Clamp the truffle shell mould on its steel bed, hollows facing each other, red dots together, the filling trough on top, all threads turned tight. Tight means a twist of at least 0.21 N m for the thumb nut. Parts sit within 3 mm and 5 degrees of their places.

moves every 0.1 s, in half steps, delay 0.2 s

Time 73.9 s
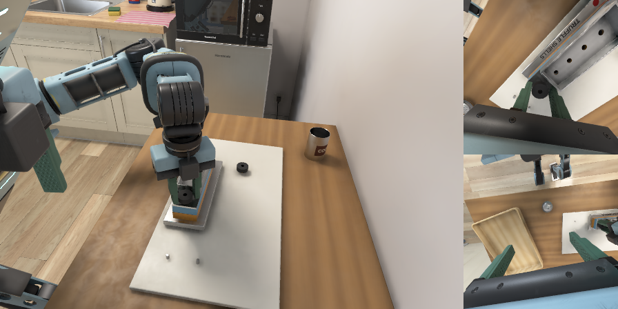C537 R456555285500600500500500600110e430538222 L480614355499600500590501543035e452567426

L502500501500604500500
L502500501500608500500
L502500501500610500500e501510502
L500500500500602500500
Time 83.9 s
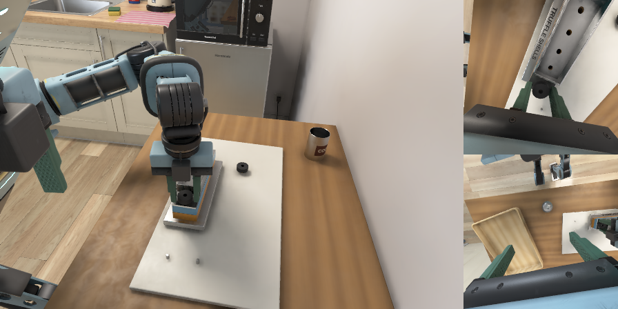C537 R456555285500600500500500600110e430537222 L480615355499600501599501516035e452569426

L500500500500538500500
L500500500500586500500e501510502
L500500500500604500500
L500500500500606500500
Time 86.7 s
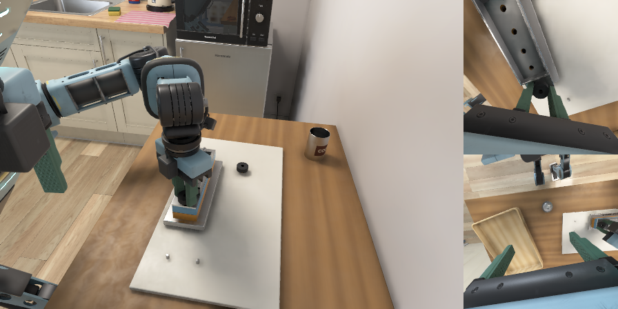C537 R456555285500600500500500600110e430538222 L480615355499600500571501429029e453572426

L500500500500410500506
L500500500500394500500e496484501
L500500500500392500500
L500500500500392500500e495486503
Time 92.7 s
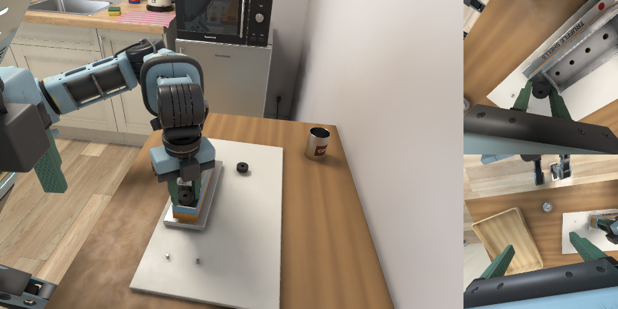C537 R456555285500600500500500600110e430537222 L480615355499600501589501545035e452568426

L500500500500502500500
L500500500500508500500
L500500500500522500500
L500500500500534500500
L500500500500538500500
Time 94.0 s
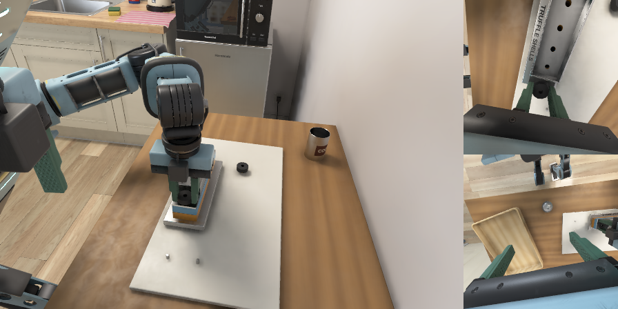C537 R456555285500600500500500600110e430538222 L480615355499600501599501487029e452571426

L500500500500538500500
L500500500500538500500
L500500500500540500500
L500500500500540500500
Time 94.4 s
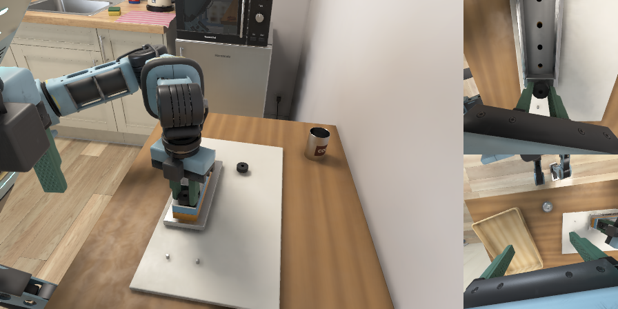C537 R456555285500600500500500600110e430537222 L480615355499600501591501458029e453571426

L500500500500536500500
L500500500500524500500e500500500
L500500500500506500510
L500500500500460500506
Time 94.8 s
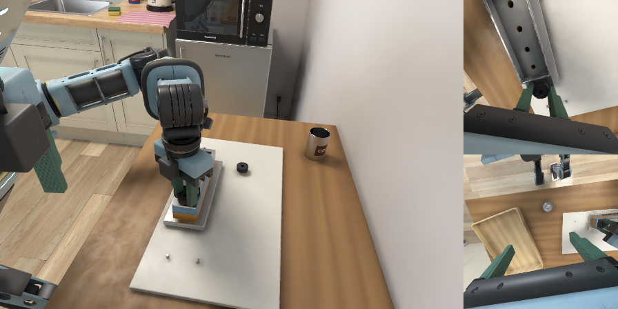C537 R456555285500600500500500600110e430537222 L480615355499600501573501432029e453573425

L500500500500416500500e495486503
L500498500500396500500
L499498502500392500500
L500500500500392500500e496484501
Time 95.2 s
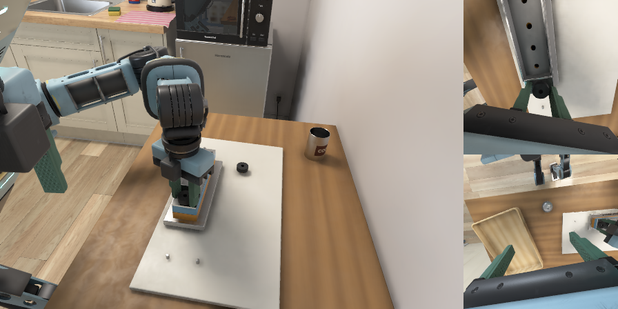C537 R456555285500600500500500600110e430538222 L480615355499600501594501466035e452571426

L500502500500398500500
L500500500500434500500
L500502500500474500485
L500500500500496500500
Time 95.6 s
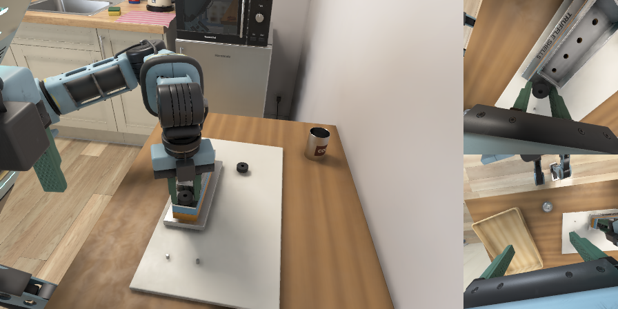C537 R456555285500600500500500600110e430537222 L480615355499600501594500535035e452568426

L500500500500508500500
L500500500500522500500
L500500500500534500500
L500498500500538500500
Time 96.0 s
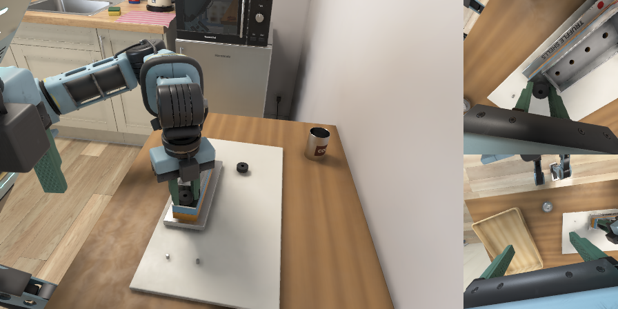C537 R456555285500600500500500600110e430537222 L480615355499600501591501541031e452569426

L500498500500540500500e499502502
L500498500500540500500
L500498500500538500500
L500498500500540500500
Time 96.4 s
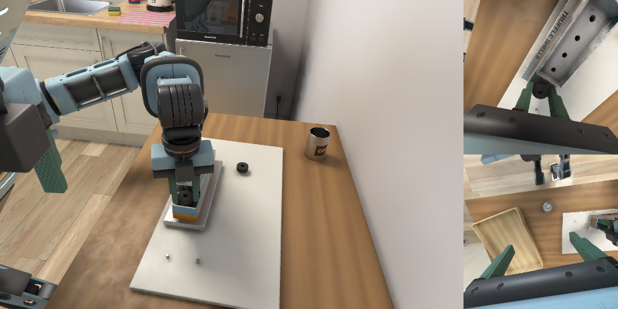C537 R456555285500600500500500600110e430537222 L480615355499600501599501517031e452569426

L500498500500538500500
L500498500500528500500e500500500
L500498500500520500500
L500498500500516500500
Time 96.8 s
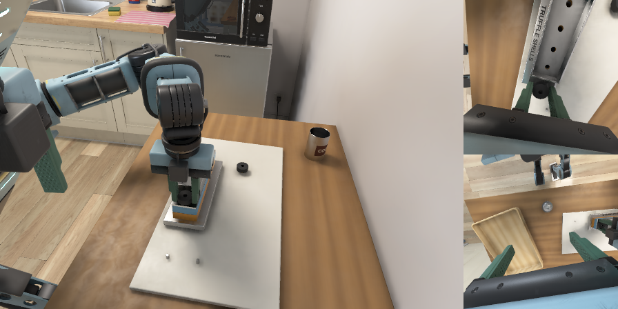C537 R456555285500600500500500600110e430538222 L480615355499600501599501488031e453571426

L500500500500496500500
hold
hold
hold
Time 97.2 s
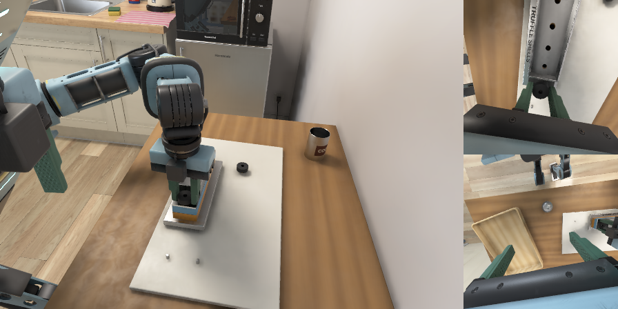C537 R456555285500600500500500600110e430538222 L480615355499600501598501482031e453571426

hold
L500500500500508500500
L500500500500514500500
L500500500500514500500
hold
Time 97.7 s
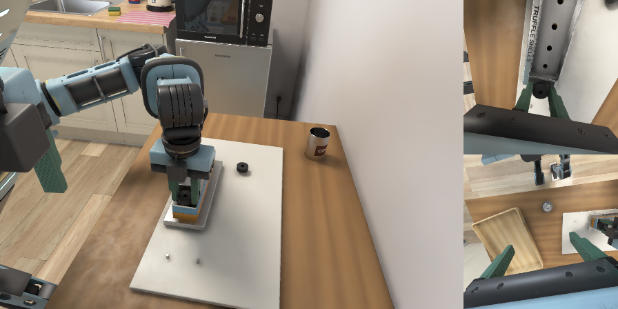C537 R456555285500600500500500600110e430538222 L480615355499600501598501480031e453571426

hold
L500500500500502500510
L500500500500502500505
hold
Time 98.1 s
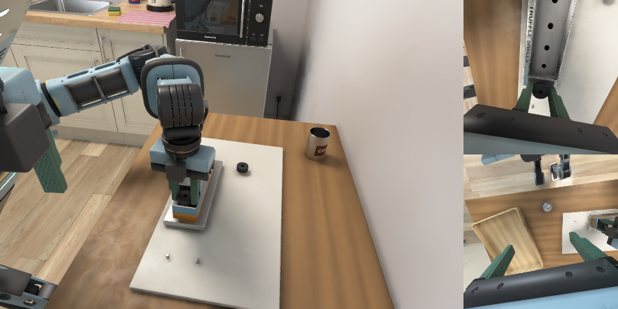C537 R456555285500600500500500600110e430538222 L480615355499600501597501476031e453571426

hold
L500498500
L500482500
L501464502500500500510
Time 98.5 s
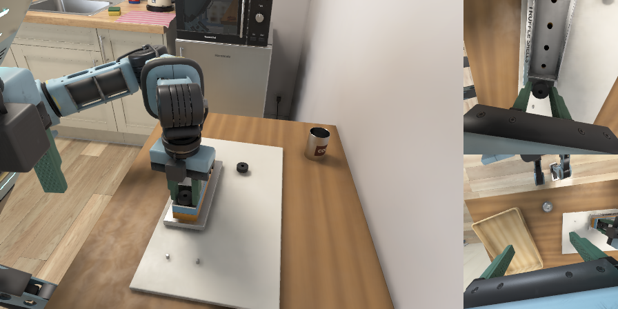C537 R456555285500600500500500600110e430538222 L480615355499600501597501476036e453571426

L510448517500492500500
L523442536500482500500
L543464560500468500500e480480526
L558492581500458500500
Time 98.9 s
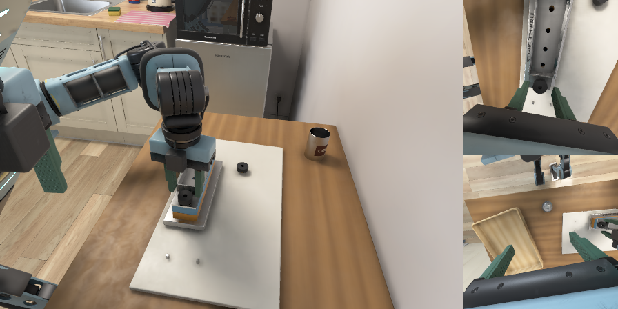C537 R456555285500600500500500600110e430538222 L482606358499600501598501480046e451567426

L562504588500454500500
L564508589500452500500
L562506588500452500500
L560508588501454498500
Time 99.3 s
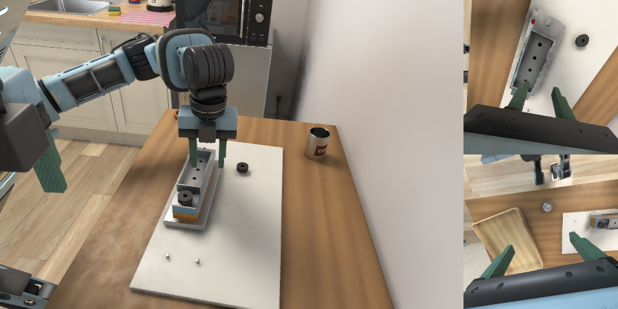C537 R456555285500600500500500600110e430537222 L492604372499600500600501507046e448567432

L556526580501462498500e494510513
L549548568500472500500e497514510
L536564548500484500500
L521568527
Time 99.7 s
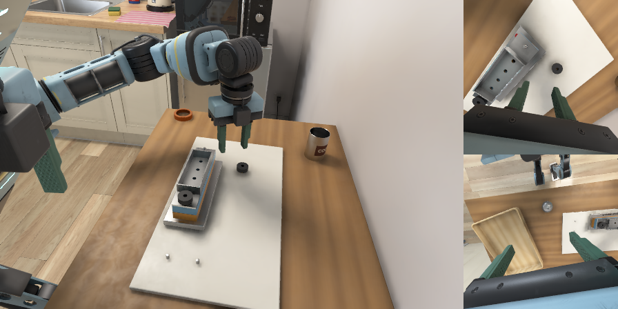C537 R456555285500600500500500600110e430538222 L507609393499600500591501542046e446571436

L512554516
L508532509501500498500
L503516503
hold
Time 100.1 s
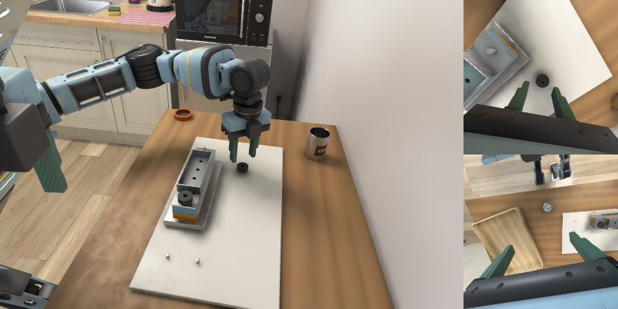C537 R456555285500600500500500600110e430538222 L511620399499600500589501546046e447575438

hold
hold
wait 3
L500506500
L500516500
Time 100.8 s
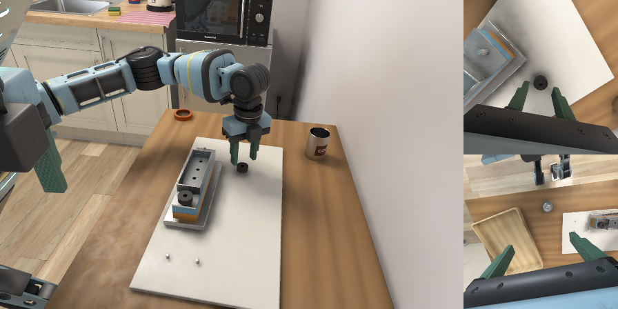C537 R456555285500600500500500600110e430538222 L512622399499600500589501546046e446577438

L499524502
L498528501
L498522499
L500512500
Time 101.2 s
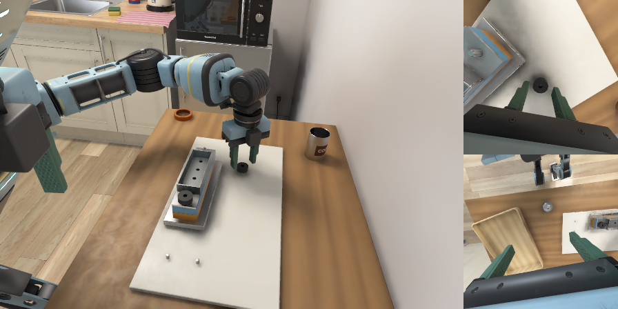C537 R456555285500600500500500600110e430538222 L512626399499600500589501546046e446578438

L500506500
hold
L500500500502498501500
L500500500502498501476
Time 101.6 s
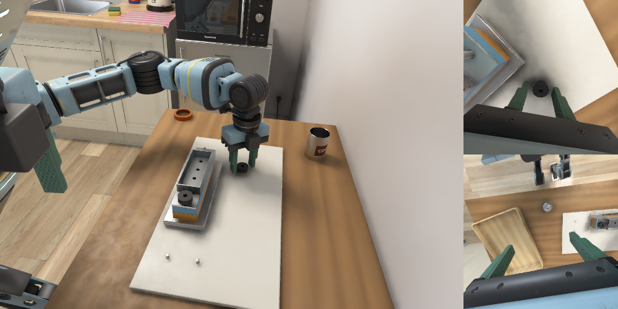C537 R456555285500600500500500600110e430538222 L512629399499600500589501546046e446580439

L500500500500500500500
L500500500
hold
hold
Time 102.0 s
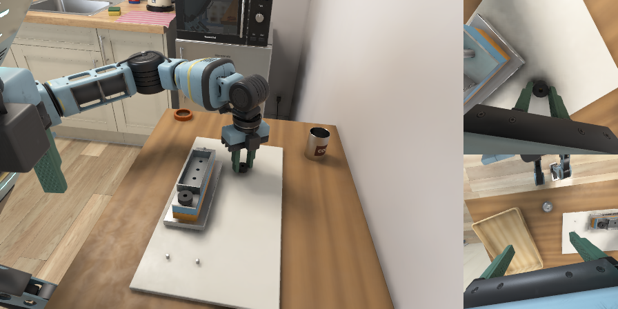C537 R456555285500600500500500600110e430538222 L512629399499600501589501546031e446580439

hold
L500486500
L500470500
L498446499e499470496
L492426500
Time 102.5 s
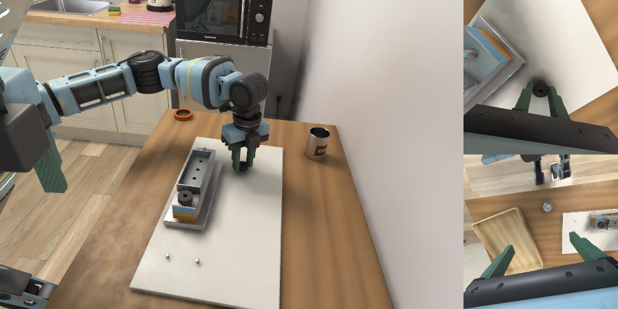C537 R456555285500600500500500600110e430538222 L512627399499600501589501546031e446579439

L473420501
L450430500
L429456503
L414480503499502502500e455492548
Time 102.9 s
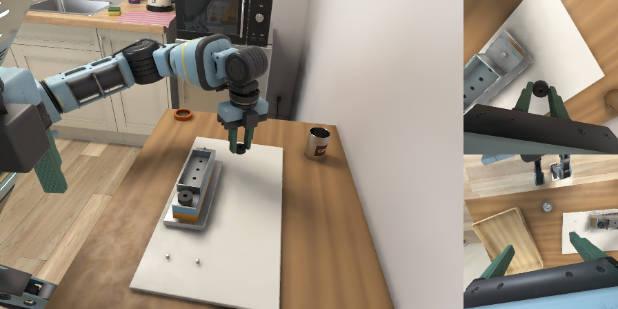C537 R456555285500600500500500600110e430538222 L506610399500600501588500547031e443571440

L418496504
L435504502
L460512501
L480514498
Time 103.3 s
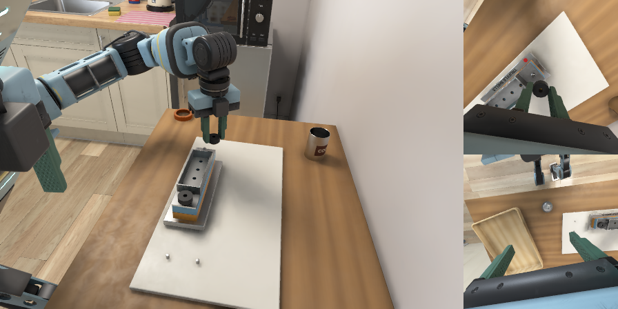C537 R456555285500600500500500600110e430537222 L491607400500600500589500546031e436571448

L492510498
L498504499
hold
hold
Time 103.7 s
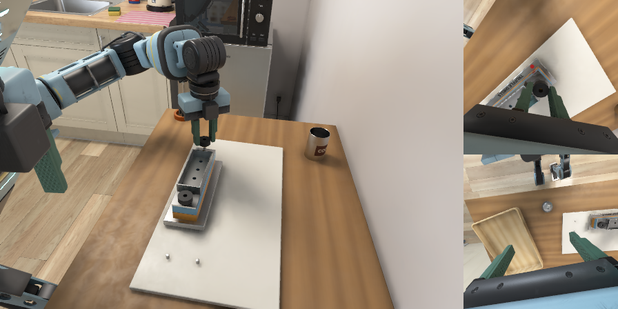C537 R456555285500600500500500600110e430538222 L486609400499600500589501546031e433572452

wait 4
L500502500
L500504500
L500508500
L502508501
L502508501
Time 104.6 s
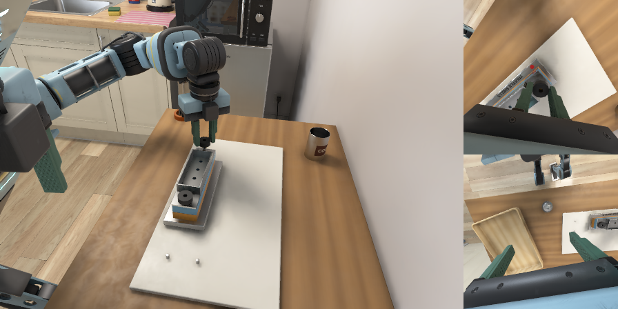C537 R456555285500600500500500600110e430538222 L486610400499600500589501546031e433573452

L500510500
L500510500
L500508500
L500508500
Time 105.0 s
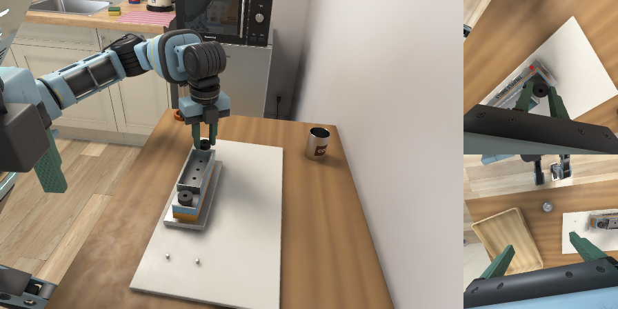C537 R456555285500600500500500600110e430538222 L486612400499600500589501546031e433573452

L500506500
L500500500
hold
hold
hold
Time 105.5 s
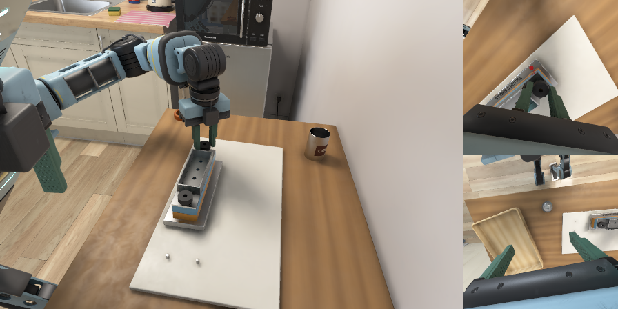C537 R456555285500600500500500600110e430538222 L486613400499600500589501546031e433574452

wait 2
L500500500500546500500
L500500500500592500500
L500500500500606500500e502504499
L500500500500606500500
L500500500500608500500
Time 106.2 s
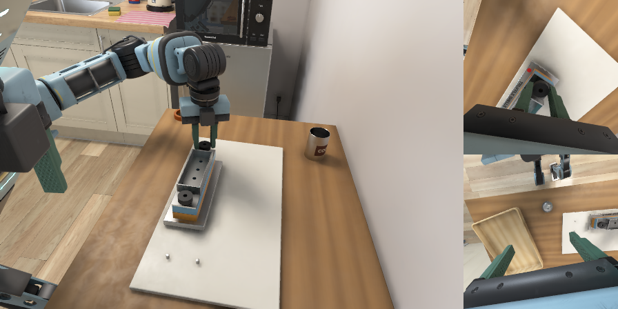C537 R456555285500600500500500600110e430537222 L486613400499600500600501503031e433575452

L500500500500602500500e500502500
L500500500500566500500
L500500500500528500510
L500504500500508500504
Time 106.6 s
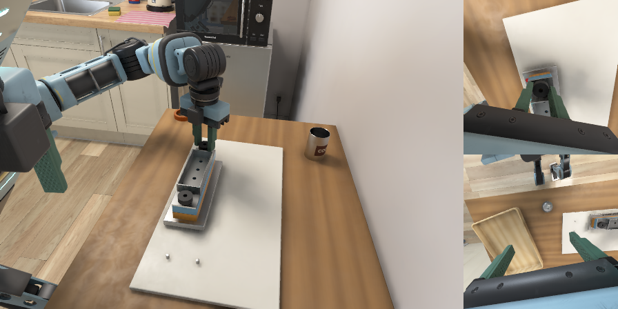C537 R456555285500600500500500600110e430537222 L486613400499600501579501439031e434576452

L500506500500494500500
L500506500500454500500
L500502500500414500500
L500500500500396500500e498492499
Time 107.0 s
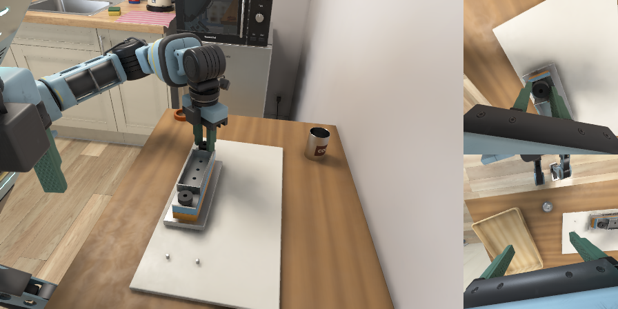C537 R456555285500600500500500600110e430537222 L486613400499600501572501431035e434576452

L500500500500392500500
L500500500500392500500
L500500500500398500500e498492499
L500500500500434500500
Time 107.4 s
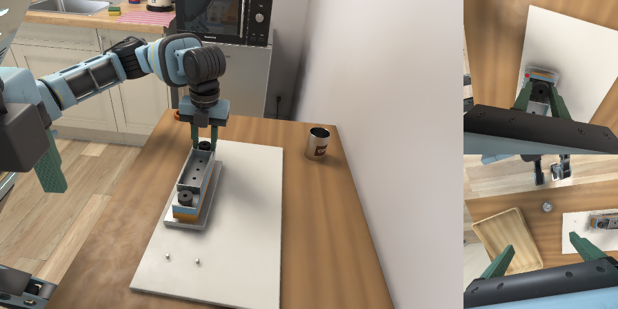C537 R456555285500600500500500600110e430537222 L486614400499600501600501496035e433575452

L500500500500480500488
L500500500500538500500
L500500500500586500500
L500500500500606500500e502504499
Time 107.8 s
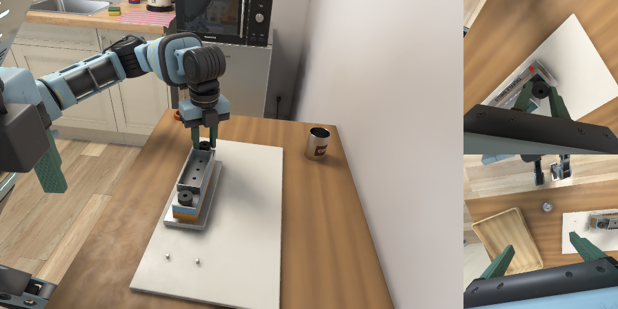C537 R456555285500600500500500600110e430538222 L486614400499600500590501544029e433574452

L500500500500606500500
L500500500500608500490
L500500500500602500500e500502500
L500500500500566500500
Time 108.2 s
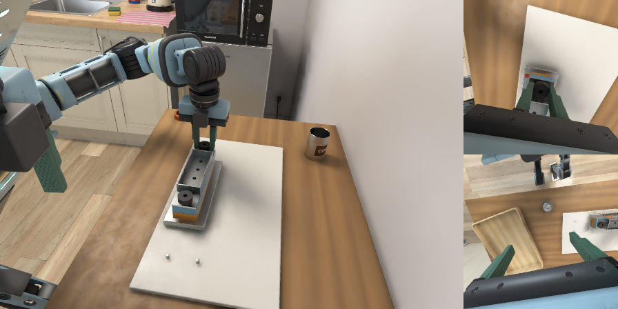C537 R456555285500600500500500600110e430538222 L486614400499600500593501464029e434577452

L500500500500520500510
L500500500500462500506
L500500500500416500500
L500500500500396500500e498492499
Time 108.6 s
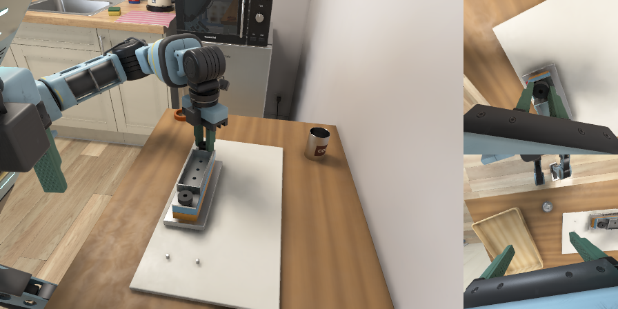C537 R456555285500600500500500600110e430537222 L486614400499600501576501434037e434576452

L500500500500392500500
L500500500500392500500
L500500500500398500500
L500500500500434500500e498492499
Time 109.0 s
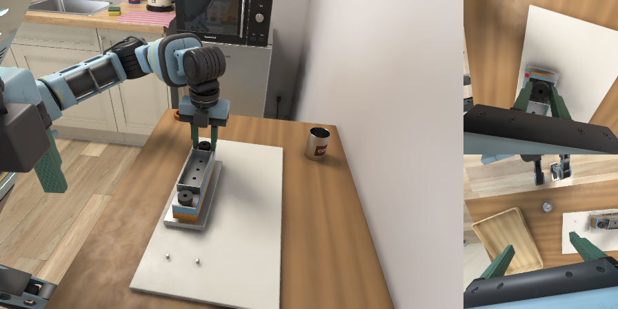C537 R456555285500600500500500600110e430537222 L486614400499600501600501496035e433575452

L500500500500482500488
L500500500500538500500
L500500500500584500500
L500500500500604500500e502504499
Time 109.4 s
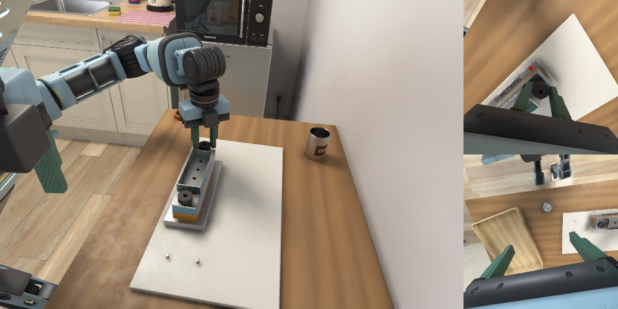C537 R456555285500600500500500600110e430538222 L486614400499600501590501543031e433574452

L500500500500608500500
L500500500500608500500
L500500500500602500500e500502500
L500500500500566500500
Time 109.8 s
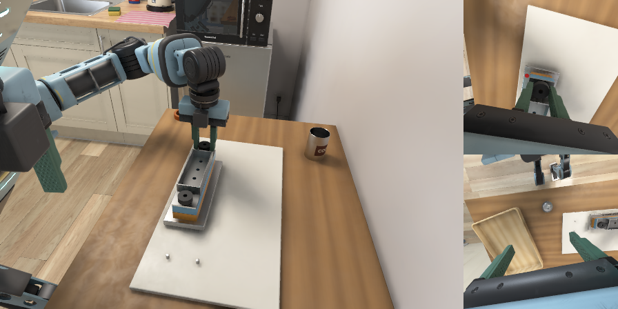C537 R456555285500600500500500600110e430538222 L486614400499600501593501464031e434577452

L500500500500520500510
L500500500500462500504
L500500500500416500500
L500500500500396500500e498492499
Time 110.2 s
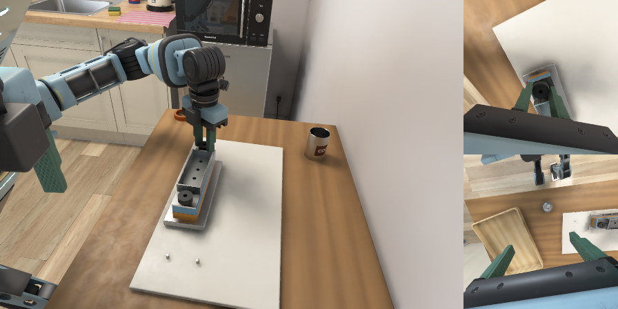C537 R456555285500600500500500600110e430537222 L486614400499600501573501431039e433576452

L500500500500392500500
L500498500500392500500
L500500500500398500500
L500500500500434500500e501494498
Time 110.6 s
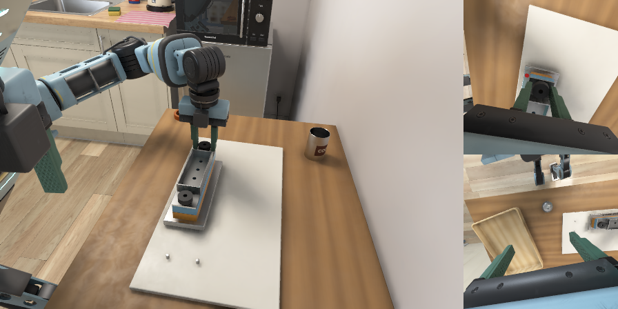C537 R456555285500600500500500600110e430538222 L486614400499600501600501506035e433575452

L500500500500480500488
L500500500500538500500
L500500500499586502500
L500500500499604502500e500502500
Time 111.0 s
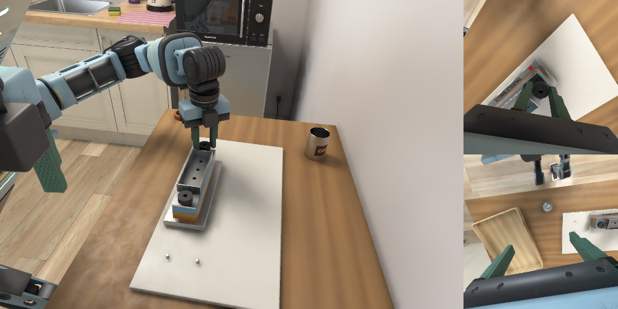C537 R456555285500600500500500600110e430537222 L486614400499600501590500543030e433575452

L500500500500606500500
L500500500500608500490
L500500500500602500500e500504500
L500500500500566500500
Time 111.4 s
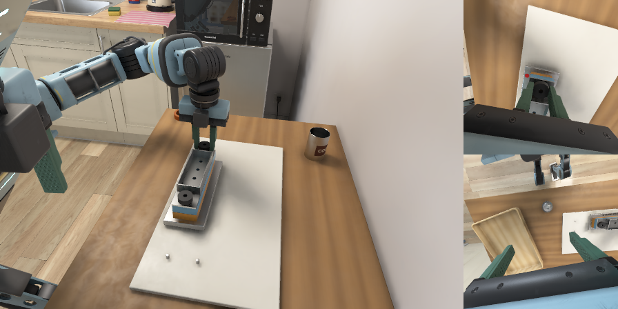C537 R456555285500600500500500600110e430538222 L486614400499600501596501474029e433576452

L500500500500528500500
hold
L500500500500502500500
hold
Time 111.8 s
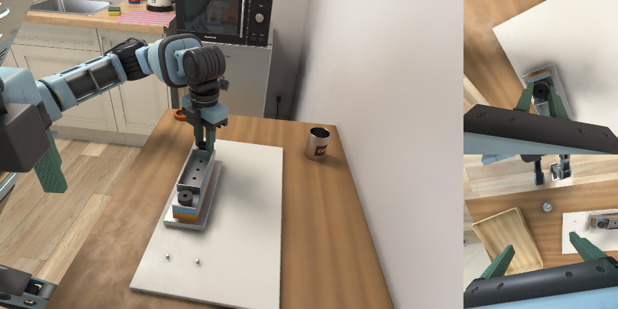C537 R456555285500600500500500600110e430538222 L486614400499600501571501430029e434576452

hold
L500500500500454500510
L500500500500408500506
L500500500500394500500e498492499
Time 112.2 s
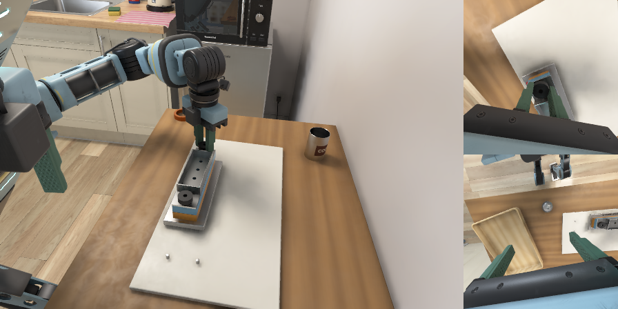C537 R456555285500600500500500600110e430538222 L486614400499600501574501433029e434576452

L500500500500394500500
L500500500500392500500
L500502500500398500500e498490499
L500500500500434500500
